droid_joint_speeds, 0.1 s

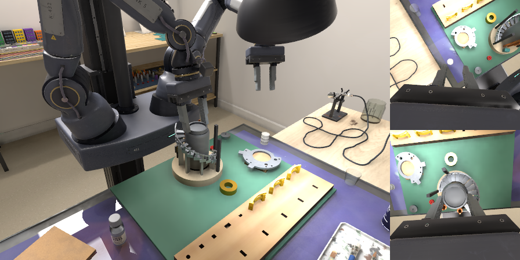R joints -64 28 -19 115 -22 44 61, 347 22 160, 25 0 -97, 0 -100 0, 53. L joints -68 -34 -64 122 -43 59 -17, 359 302 199, 35 -24 -91, -57 -82 0, 35. Torso joints 445. Base. Camera 795 -361 488, -66 56 -51, 65 76 0

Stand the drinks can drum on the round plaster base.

[0.00, 0.07, 0.00, 0.04, -0.01, -0.10, 0.04, 0.53, 0.00, 0.00, 0.00, 0.00, 0.00, 0.00, 0.00, 0.68, 0.000, 0.000, 0.000, 0.00]
